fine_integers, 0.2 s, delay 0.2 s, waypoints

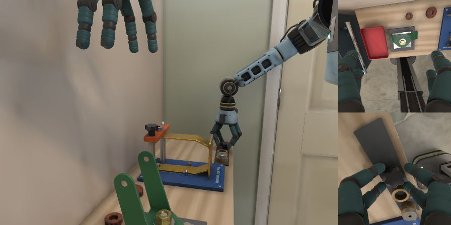R 352 -480 39, 0 0 -100, -96 27 0, 29, tips 19 -23 131, 19 23 131, -19 23 131, -19 -23 131. L 428 141 379, 0 0 -100, 0 -100 0, 112, tips 19 66 131, 19 -66 131, -19 -66 131, -19 66 131. Base. Camera 227 471 349, 35 -91 -20, -93 -36 1
35212,-48015,3868,19033,-24988,22,2912,1873,-2259,13096,1857,2273,13072,-1857,2296,13121,-1857,-2277,13091,42802,14089,37865,-31403,-8,38,11170,1857,6611,13104,1857,-6607,13105,-1857,-6607,13104,-1857,6614,13101,0,0,0

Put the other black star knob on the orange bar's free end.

35158,-47984,3791,19023,-24987,87,1968,1873,-1759,13096,1857,1873,13072,-1857,1796,13121,-1857,-1776,13091,42779,14119,37868,-31410,-16,32,11170,1857,6611,13104,1857,-6607,13105,-1857,-6607,13104,-1857,6614,13101,20,7,5
